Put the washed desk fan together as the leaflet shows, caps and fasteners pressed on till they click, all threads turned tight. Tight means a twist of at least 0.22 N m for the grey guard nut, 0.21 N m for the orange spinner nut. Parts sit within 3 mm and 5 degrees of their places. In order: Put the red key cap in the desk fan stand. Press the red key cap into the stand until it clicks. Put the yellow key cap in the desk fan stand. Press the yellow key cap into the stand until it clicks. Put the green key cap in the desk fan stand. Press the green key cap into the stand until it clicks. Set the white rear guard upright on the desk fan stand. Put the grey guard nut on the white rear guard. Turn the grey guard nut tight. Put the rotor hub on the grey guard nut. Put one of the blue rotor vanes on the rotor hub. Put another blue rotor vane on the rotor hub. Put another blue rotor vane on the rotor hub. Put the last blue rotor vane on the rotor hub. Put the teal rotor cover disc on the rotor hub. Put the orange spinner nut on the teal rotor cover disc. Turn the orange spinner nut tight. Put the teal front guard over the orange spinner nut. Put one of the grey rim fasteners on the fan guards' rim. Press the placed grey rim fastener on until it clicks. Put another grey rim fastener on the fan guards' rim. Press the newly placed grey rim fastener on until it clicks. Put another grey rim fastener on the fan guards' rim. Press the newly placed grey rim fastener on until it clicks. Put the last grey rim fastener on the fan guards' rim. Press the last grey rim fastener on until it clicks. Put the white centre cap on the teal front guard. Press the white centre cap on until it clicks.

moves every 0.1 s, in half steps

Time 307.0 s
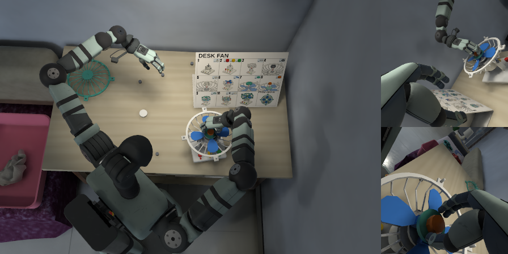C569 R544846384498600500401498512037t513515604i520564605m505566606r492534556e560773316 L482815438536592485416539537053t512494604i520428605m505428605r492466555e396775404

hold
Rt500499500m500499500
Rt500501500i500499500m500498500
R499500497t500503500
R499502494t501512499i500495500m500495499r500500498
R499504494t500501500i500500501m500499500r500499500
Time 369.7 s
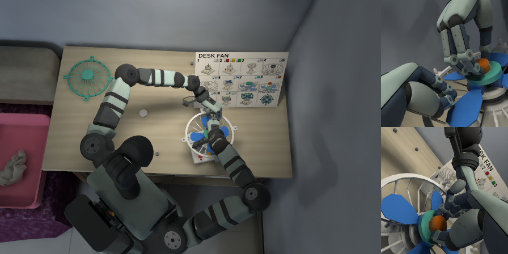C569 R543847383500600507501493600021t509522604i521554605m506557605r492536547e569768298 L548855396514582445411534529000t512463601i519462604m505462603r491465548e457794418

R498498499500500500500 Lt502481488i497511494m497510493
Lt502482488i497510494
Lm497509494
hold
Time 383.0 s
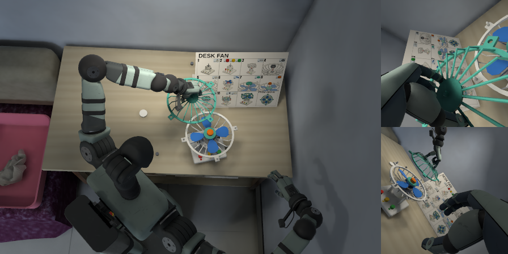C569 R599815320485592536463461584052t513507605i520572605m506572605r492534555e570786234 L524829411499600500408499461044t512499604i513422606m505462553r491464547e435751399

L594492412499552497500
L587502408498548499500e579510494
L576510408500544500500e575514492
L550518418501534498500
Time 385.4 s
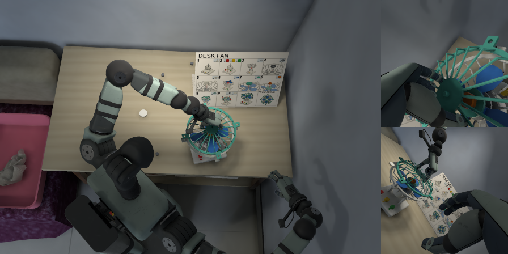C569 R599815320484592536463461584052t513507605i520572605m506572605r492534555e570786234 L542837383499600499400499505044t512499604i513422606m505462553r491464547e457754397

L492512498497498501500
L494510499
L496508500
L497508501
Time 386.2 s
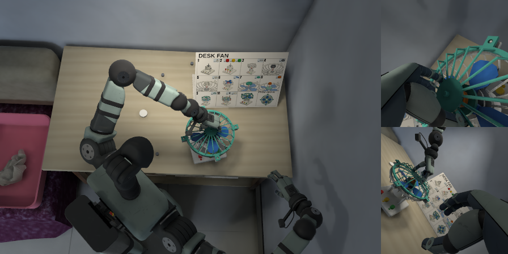C569 R599815320484592536463461584052t513507605i520572605m506572605r492534555e570786234 L542843383499600498400499504044t512499604i513422606m505462553r491464547e459757399

L496520500
hold
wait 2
L496500500i500509501
L494500501t500495501i500504501m500501502r500501502
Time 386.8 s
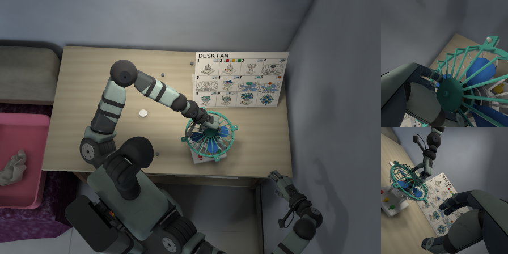C569 R599815320484592536463461584052t513507605i520572605m506572605r492534555e570786234 L542845383499600498400499504044t512499604i513422605m505462553r491464547e459758399

L493500500t500505500i500496500m500500505r500501504
L490500501t500511499i500491499m500502507r500503506
L488500500t500511498i500491498m500501507r500501507
L488500500t501511497i500493498m500500505
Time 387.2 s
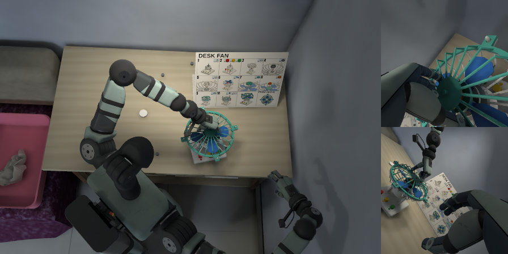C569 R599815320484592536463461584052t513507605i520572605m506572605r492534555e570786234 L540845383499600498400499504056t512507604i512413604m505464560r492466553e458758400

L493496500501500503500t501508497i500496498
L496494500500500507500t501502500i501498499
L498492499502500513500t500499501
L501492498501500517500
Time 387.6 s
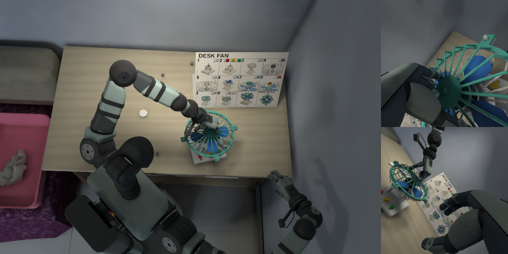C569 R599815320484592536463461584052t513507605i520572605m506572605r492534555e570786234 L540845383495600498400495504064t513513602i513410603m505463563r491466556e460756398

L506492499500500519500
L513492498499500516500
L519494500501500510500i500498499
L523496498
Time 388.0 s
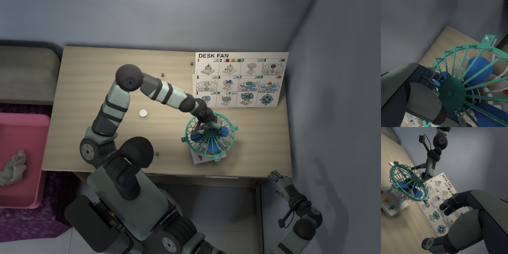C569 R599815320485592536463461584052t513507605i520572605m506572605r492534555e570786234 L542843383482598498402482504060t513511603i513413605m505463563r491466556e465755394

L523498498i499495498
L519498500
L512492500i500498499
L504484500
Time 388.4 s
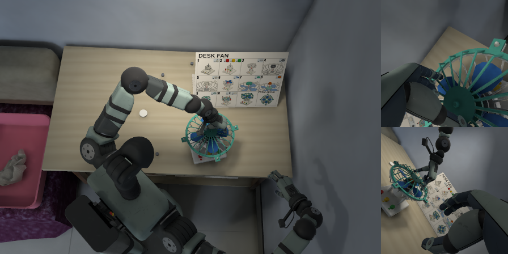C569 R599815320484592536463461584052t513507605i520572605m506572605r492534555e570786234 L547843382482598498402482504061t513511603i513411604m505463563r491466556e469756392

L500476500
L498474499
L496482500i500497499
hold
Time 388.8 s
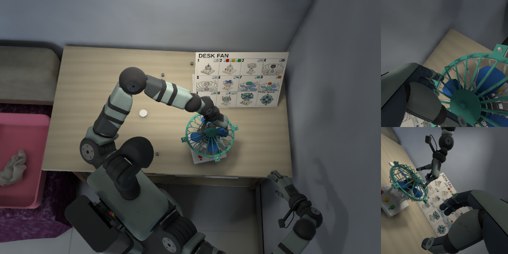C569 R599815320485592536463461584052t513507605i520572605m506572605r492534555e570786234 L547838382482598499402482504060t513511603i513414605m505463563r491466556e468754391

hold
hold
L481490526498498499500t500498501i500502501
L463482557499494497500t500495501i500506501
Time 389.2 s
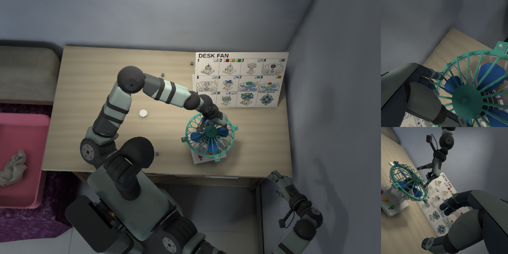C569 R600815320484592536463461584052t513507605i520572605m506572605r492534555e570786234 L546838384482598498402482503060t513511603i513412604m505463563r491466556e466754392

L444478583500490496500t500492501i500509501e440498536
L435476598500488496500t500489501i500510500e432500538
L432478606500486496500t500490501i500510500e430502534
L432482606502486497500t500493499i500510500e431506528
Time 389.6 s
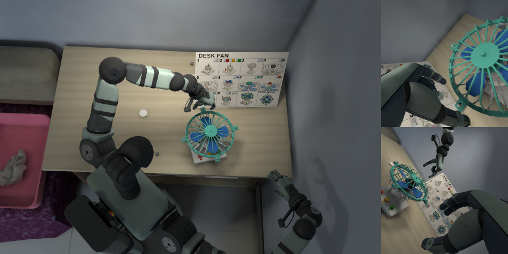C569 R599815320485592536463461584052t513507605i520572605m506572605r492534555e570786234 L532833407486599497401486493040t513498606i513426605m505463563r491466556e451753399

L430486605502484497500t500494499i500510500
L430488605502484497500t500493499
L429494607500482496500t500490500i500505500
L431500608501482494500t500494500i500502500
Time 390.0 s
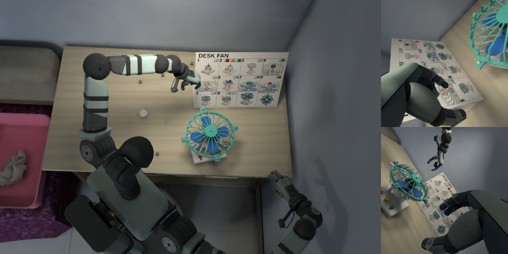C569 R599815320484592536463461584052t513507605i520572605m506572605r492534555e570786234 L518831429490599496402489481027t513489605i513435605m505463563r491466556e437756404

L429508607503482495500t500498500i500506500m500500499r500500499
L430514605503482495500t500501500i500501500m500501500r500501500
L433522604503480495500t500498500i500501500
L435534601502480497500t500498500i500501500
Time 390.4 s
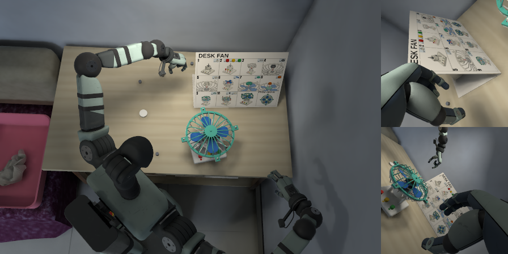C569 R599815320485592536463461584052t513507605i520572605m506572605r492534555e570786234 L504835451494600497406493468024t513488605i513437605m505464563r491467556e428761408

L436548597502482497500t500494499i500506499m500500499r500500499e482548529
L439562592503484495500t500498500i499500500m500499500r500499500
L447576582503484495500t500497500i500501500
L455590569505484496500t500499500i500497500
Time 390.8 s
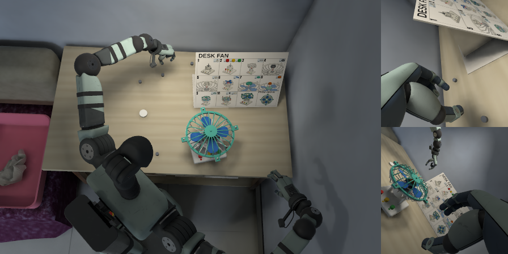C569 R599815320485592536463461584052t513507605i520572605m506572605r492534555e570786234 L493849470497600498410497457020t513484604i513439605m505463562r491466556e425772414

L466602552504484498500
L475604536504486498500
L483588520502490497500
L489568510502494497500
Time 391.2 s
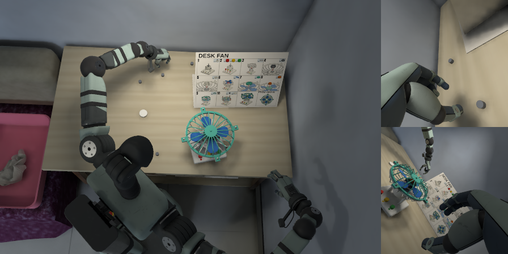C569 R599815321485592536463461584052t513507605i520572605m506572605r492534555e570786234 L488870477499600499414499449020t513483604i513438605m505463563r491466556e427784419

L496546502502496497500
L498530499
L499518497
L498510499500498500500
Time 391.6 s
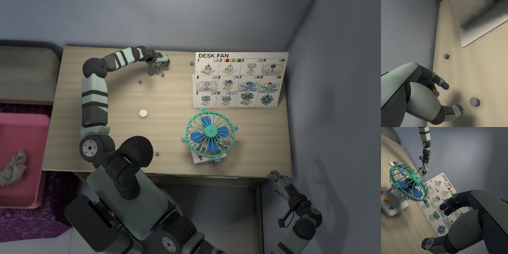C569 R599815320485592536463461584052t513507605i520572605m506572605r492534555e570786234 L488876477500600499415500448020t513483604i513438605m505463563r491466556e428789420

L498504499
hold
hold
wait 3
L501498498
